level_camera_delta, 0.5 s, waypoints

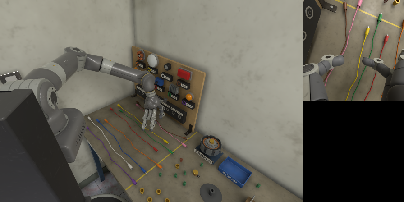R 43 711 790, 26 92 -29, -54 -11 -83, 42, tips 0 -34 158, 30 122 159, 0 32 160, -30 123 159. Base. Camera 798, 0 58 82, 100 0 0

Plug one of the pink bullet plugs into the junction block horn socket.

R421499555525562505499t500501501i500503497m500500500r500503497 B500500500
